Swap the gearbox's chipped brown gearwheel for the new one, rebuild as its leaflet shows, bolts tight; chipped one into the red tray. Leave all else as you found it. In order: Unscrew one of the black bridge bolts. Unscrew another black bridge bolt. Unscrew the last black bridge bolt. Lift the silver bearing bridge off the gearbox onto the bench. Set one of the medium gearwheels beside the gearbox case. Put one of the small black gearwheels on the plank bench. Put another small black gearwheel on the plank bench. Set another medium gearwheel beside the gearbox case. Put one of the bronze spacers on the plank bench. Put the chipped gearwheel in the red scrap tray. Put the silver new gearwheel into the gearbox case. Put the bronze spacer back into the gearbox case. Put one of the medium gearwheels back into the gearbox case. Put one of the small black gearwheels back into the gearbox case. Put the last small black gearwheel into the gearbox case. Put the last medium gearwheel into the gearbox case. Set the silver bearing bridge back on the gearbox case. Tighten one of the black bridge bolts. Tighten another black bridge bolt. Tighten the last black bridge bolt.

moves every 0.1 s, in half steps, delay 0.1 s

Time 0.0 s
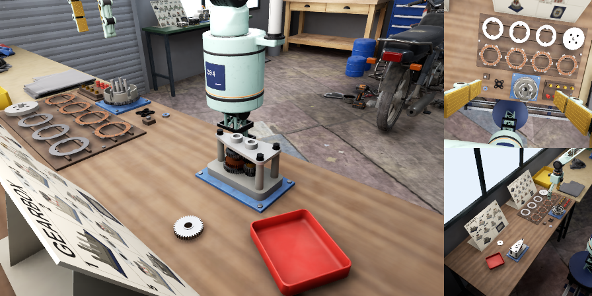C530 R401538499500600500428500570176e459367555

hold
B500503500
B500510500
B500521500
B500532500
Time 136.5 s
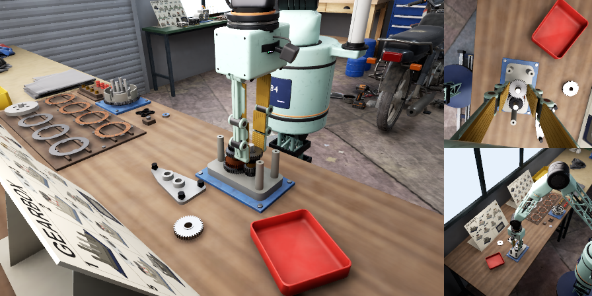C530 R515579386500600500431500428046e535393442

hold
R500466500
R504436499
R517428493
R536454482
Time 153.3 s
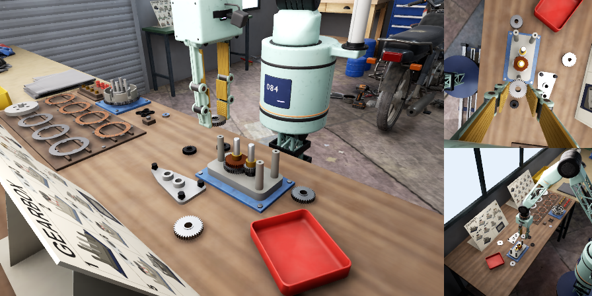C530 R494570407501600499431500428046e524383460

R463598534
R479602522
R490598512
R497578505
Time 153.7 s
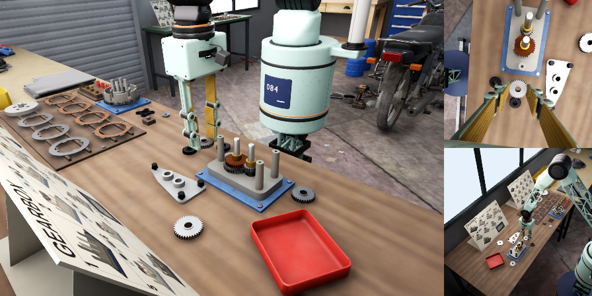C530 R487590413501600500431501428046e511394452

R500554500498500502513
R502526500
hold
R500502500
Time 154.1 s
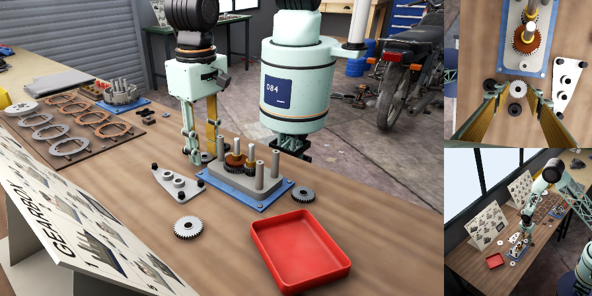C530 R487599413500600500431500428053e507403445

hold
hold
hold
hold
R500484500
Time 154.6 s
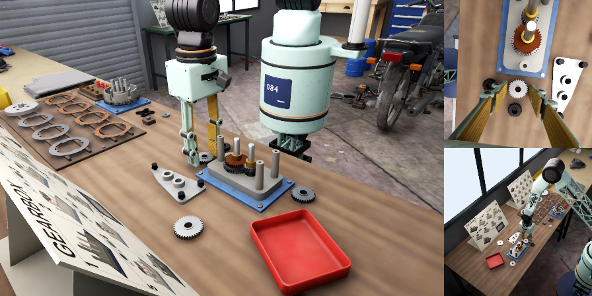C530 R487599413500600500431500428059e507403445

R500466500500500500478
R504436497
R507418493
R517406483
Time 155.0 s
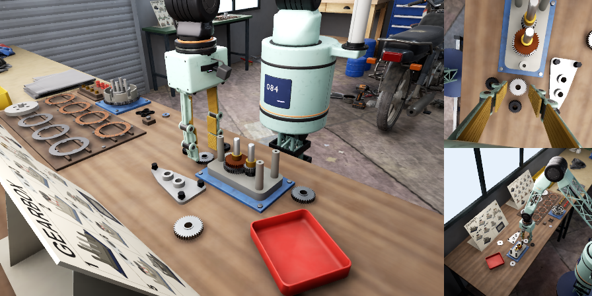C530 R487593413500600500431500428057e510398449

R528408473
R542420459
R552432449
R563456437
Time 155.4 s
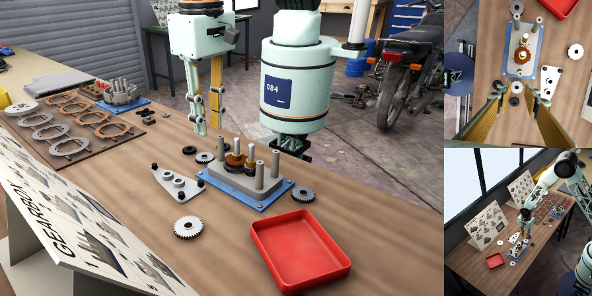C530 R492574408499600499431499428037e521386458

R566478434
R558508444
R542530461
R521558480
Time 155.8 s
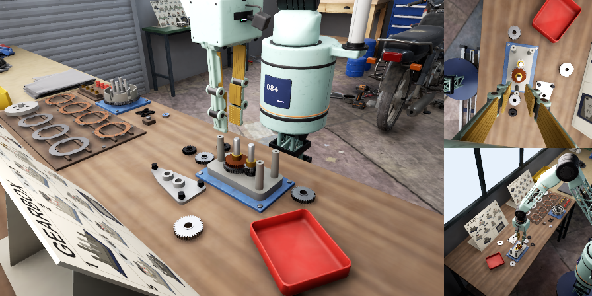C530 R505568396499600501431500428037e531385455

R507576493
R500576500
R500560500
R502530500
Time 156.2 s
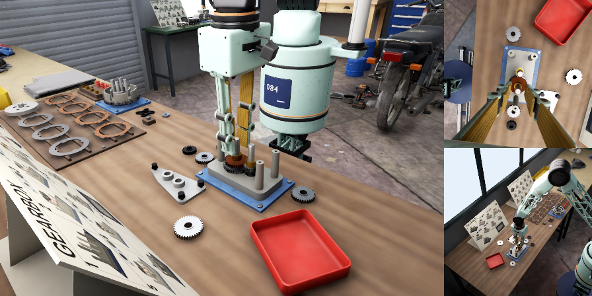C530 R507582393500600501431501428037e529393444

hold
hold
R500500502500500500463
R500502500500500500500
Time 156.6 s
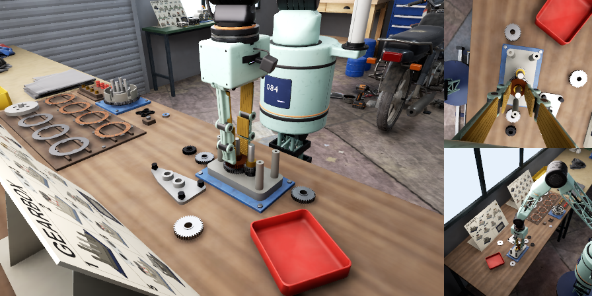C530 R507586393500600500431500428037e528396442

hold
hold
hold
hold
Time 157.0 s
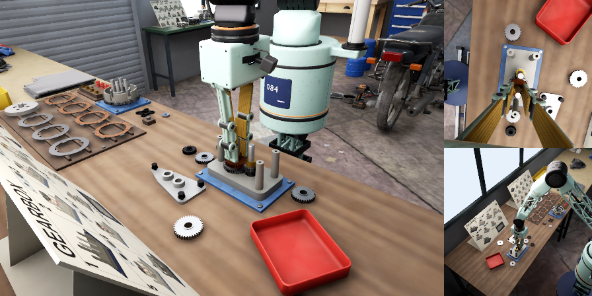C530 R507586393500600500431500428022e528396442

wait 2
R500478500
R500454500
R500428502
R499422496
